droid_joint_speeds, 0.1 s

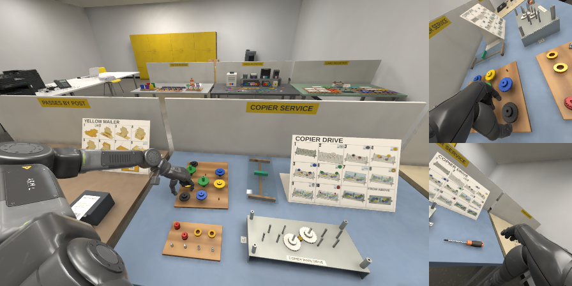R joints -31 63 45 131 57 -52 22, 405 -412 222, 42 2 -91, 91 5 42, 96, tips 15 -12 123, 21 106 124, 4 106 125, -13 107 122, -28 104 102. L joints 21 95 -46 98 124 -34 -53, 373 477 58, -1 0 -100, -82 57 1, 36, tips 15 -12 125, 15 -82 125, 6 -44 74, -10 -40 66, -21 -39 60. Torso joints 295. Base. Head 38 30. Camera 80 56 609, 66 53 -52, 62 -79 -2

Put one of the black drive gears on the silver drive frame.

[0.00, 0.00, 0.00, 0.00, 0.00, 0.00, 0.00, 0.00, 0.000, 0.000, 0.000, 0.000, 0.000, 0.000, 0.000, 0.000, 0.000, 0.000, 0.000, 0.000, 0.000, 0.000, 0.000, -0.01, -0.03, 0.02, 0.02, -0.08, 0.01, 0.07, 0.62, 0.000, 0.000, 0.000, 0.000, 0.000, 0.000, 0.000, 0.000, 0.000, 0.000, 0.000, 0.000, 0.000, 0.000, 0.000, 0.000, 0.000, 0.000, 0.00, 0.00, 0.00]
